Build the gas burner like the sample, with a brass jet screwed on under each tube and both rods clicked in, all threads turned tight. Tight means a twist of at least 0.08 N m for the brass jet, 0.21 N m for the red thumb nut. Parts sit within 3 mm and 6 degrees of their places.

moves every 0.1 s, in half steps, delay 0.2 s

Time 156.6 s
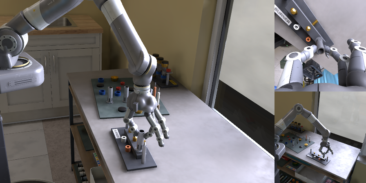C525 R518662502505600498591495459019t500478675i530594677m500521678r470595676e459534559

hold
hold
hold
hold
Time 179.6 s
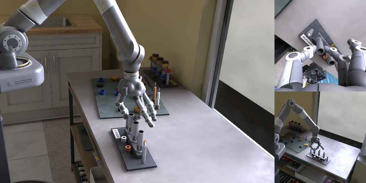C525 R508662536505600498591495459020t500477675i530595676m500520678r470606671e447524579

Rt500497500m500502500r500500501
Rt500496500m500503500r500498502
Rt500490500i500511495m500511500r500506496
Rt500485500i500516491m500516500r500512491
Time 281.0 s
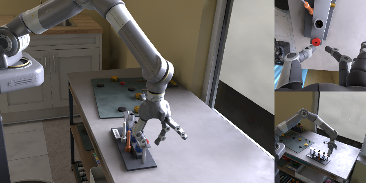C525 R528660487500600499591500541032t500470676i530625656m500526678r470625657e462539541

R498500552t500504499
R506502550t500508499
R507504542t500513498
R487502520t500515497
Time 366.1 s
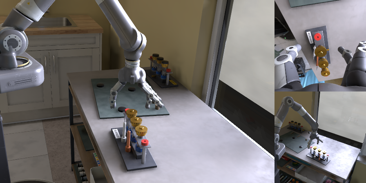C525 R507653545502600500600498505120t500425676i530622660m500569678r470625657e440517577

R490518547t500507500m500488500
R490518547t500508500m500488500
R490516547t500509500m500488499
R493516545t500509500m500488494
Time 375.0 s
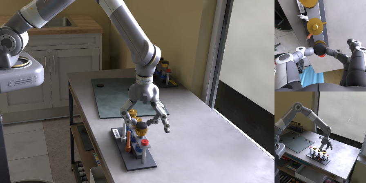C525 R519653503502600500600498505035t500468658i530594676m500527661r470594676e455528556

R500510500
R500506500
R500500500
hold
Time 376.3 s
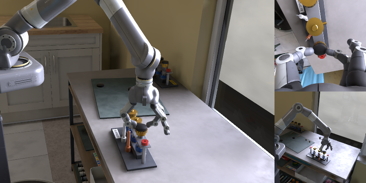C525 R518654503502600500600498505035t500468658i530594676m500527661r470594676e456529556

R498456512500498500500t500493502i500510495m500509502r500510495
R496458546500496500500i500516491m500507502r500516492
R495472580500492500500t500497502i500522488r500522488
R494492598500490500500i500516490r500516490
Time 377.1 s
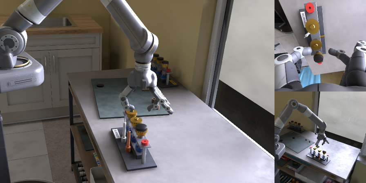C525 R517647526502600500599498513051t500462661i530616665m500536662r470618663e446520569

R493518604500490500500i500505496r500504496
R493520604500492500500i500505496
R493520604502490500500
R493518602502490500500i500501499r500505496
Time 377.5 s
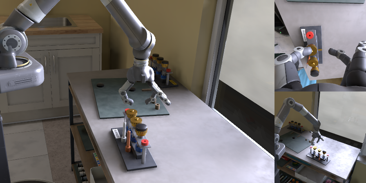C525 R515651549502600500598498520050t500462661i530623659m500536662r470622660e442520580

R494518600500490500500i500501499
R493520602500490500500r500504497
R493520604500490500500r500501499
R493518604500490500500
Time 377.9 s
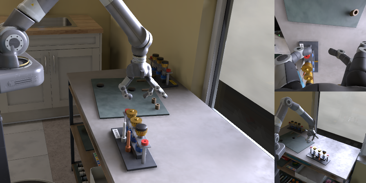C525 R514656572502600500596498527050t500462661i530623658m500536662r470625657e440522589

R493518602502490500500e488520549
R493518602502490500500e488522549
R493518602500490500500
R493520602500490500500
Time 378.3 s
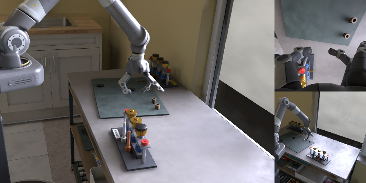C525 R512660595501600501594498535050t500462661i530623658m500536662r470623658e437526600

R493520604500490498500
R493518604502490498500
R493518604502490500500
R493518602500490500500
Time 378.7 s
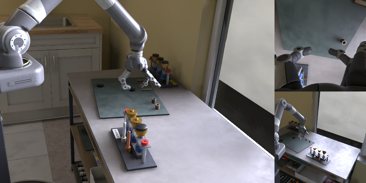C525 R511664618502600500591498542050t500462661i530623658m500536662r470623659e435532609

R493520602500490500500
R493520602502490498500
R494520600502490498500
R492520598502492500500
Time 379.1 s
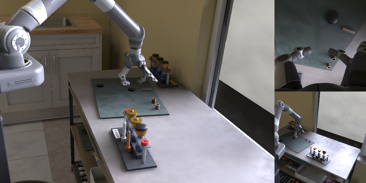C525 R509669641501600500588499548050t500462661i530623658m500536662r470623659e433541618

R493524590500492500500e494550537
R497534556e497544528
R499540520502498498500e504530513
R502526500
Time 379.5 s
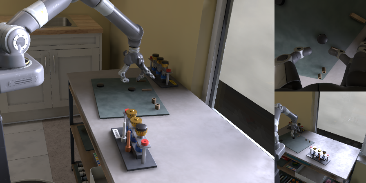C525 R508674661501600500584499554050t500462661i530623658m500536662r470623659e433551626

hold
hold
hold
hold
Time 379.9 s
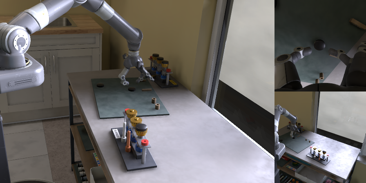C525 R508678662502600501584498554050t500462661i530623658m500536662r470623659e433553626

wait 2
R500498498
hold
R500500498
hold
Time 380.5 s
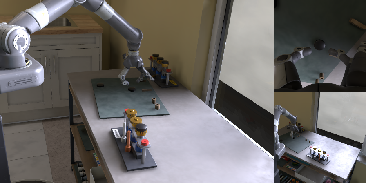C525 R508678662502600501584498554050t500462661i530623658m500536662r470623659e433553626

hold
R498516500
R498532500
R500536498
R500528500
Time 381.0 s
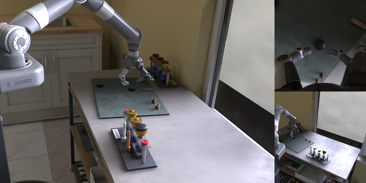C525 R508680662502600501584498554050t500462661i530623658m500536662r470623659e434555627

R500520500500500500500
R500514500
R500508500
hold
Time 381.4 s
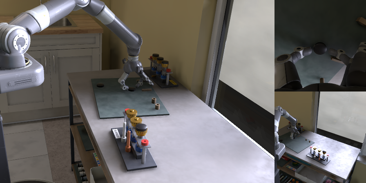C525 R508686661502600501584498554050t500462661i530623658m500536662r470623659e435558627

hold
hold
Rt500504497i500501499m500496497
Rt500505497
Rm500496498
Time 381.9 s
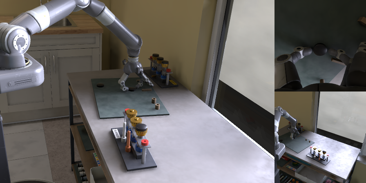C525 R508687662502600501584498554049t500463660i530623658m500535662r470623659e435558627

Ri500502498m500495500
Rm500495500
Rt500502500m500495500
Rt500506501m500495500
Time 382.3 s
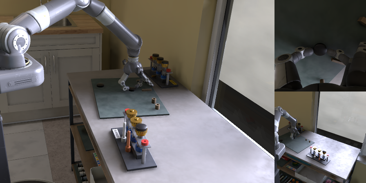C525 R508687662502600501584498554039t500467657i530622659m500529660r470623659e435558627

Rm500501500
Rt500501500i500502498m500498499r500501499
Rt500502498i500499500m500494497r500499501
R500498500i500497502r500496503
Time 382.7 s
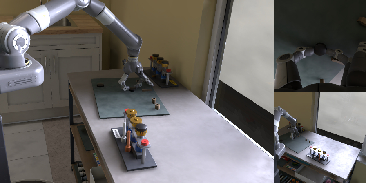C525 R508687661502600501584498554036t500470659i530622659m500529660r470623659e435558627

R500478498i500497503r500495504
R501458492t500502499i500499501m500495499r500495504
R502446464t500503499r500494505
R501450431i500499501r500494504
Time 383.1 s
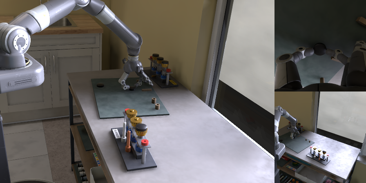C525 R508682661502600501584498554035t500469658i530617664m500527659r470618663e435555626

R505458410t500504499r500497502
R504468401
R502474399m500495499r500497502
R504474399e506458461
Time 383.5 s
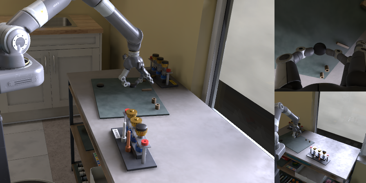C525 R509673643502600502584497554034t500469658i530616665m500527660r470613666e435541618

R505474397e505462460
R502476399
R505474397
R504472399
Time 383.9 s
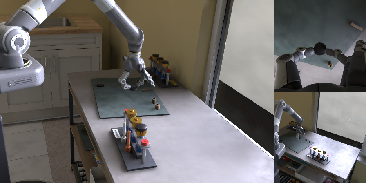C525 R509668621502600502584498554034t500469658i530616665m500527661r470610668e436532608

R504474399
R504474399
R504474399
R504474399
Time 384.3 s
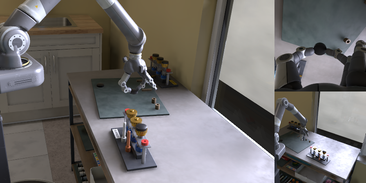C525 R510662598502600501584498554034t500469658i530616665m500527661r470610669e438524596

R502474399
R504474399
R504474399e505484458
R504474399e505486460
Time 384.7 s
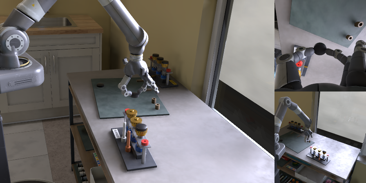C525 R511656576502600501584498554034t500469658i530616665m500527661r470610669e439519585

R502474399e505488458
R502474399
R504474399
R504474399
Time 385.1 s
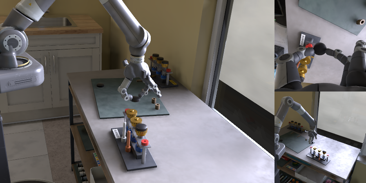C525 R512651554502600501584498554034t500469658i530616665m500527661r470610669e440516575

R504474399
R504476401
R504484403
R504498414
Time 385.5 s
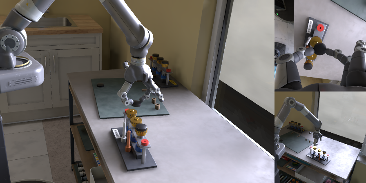C525 R513645531502600501584498554034t500469658i530616665m500527661r470610669e441515564

R503520448
R501534482
R500526500
hold
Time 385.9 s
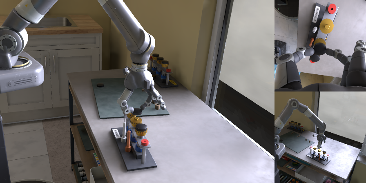C525 R513648519501600502584498554034t500469658i530616665m500527661r470610669e446518558

hold
hold
hold
hold
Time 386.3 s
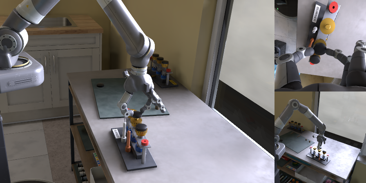C525 R513650519502600501584498554034t500469658i530616665m500527661r470610669e446519558

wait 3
R500500502
R500504500
R500508500
R500508500
R500508500
